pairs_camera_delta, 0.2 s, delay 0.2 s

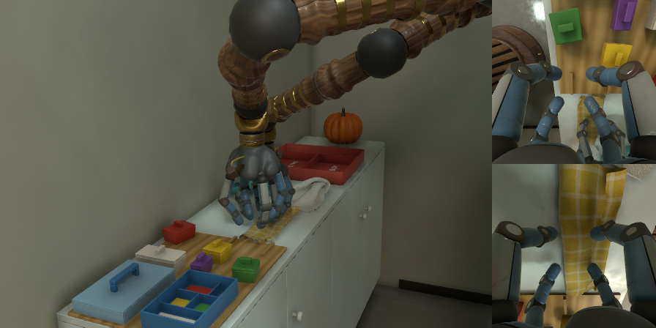R 59 139 1579, 4 96 29, 34 26 -90, 78, tips 0 -49 179, 49 0 179, 0 49 179, -49 0 179. L 22 125 1308, 4 96 29, -94 13 -31, 59, tips 0 39 179, 39 0 179, 0 -39 179, -39 0 179. Base. Camera 1391, -4 -96 -29

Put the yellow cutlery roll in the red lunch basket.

R: position x=-1 y=+12 z=+3 rotation rx=+0.0 ry=+0.0 rz=+0.0 grip=-1 thumb thumb_x=+0 thumb_y=+0 thumb_z=+0 index index_x=+0 index_y=+0 index_z=+1 middle middle_x=+0 middle_y=+0 middle_z=+1 ring ring_x=+0 ring_y=+0 ring_z=+1 | L: position x=+0 y=+0 z=+0 grip=+1 thumb thumb_x=+0 thumb_y=+0 thumb_z=+0 index index_x=+0 index_y=+0 index_z=+0 middle middle_x=+0 middle_y=+0 middle_z=+0 ring ring_x=+0 ring_y=+0 ring_z=+0 | base forward=+0 left=+0 turn_left=+0.0
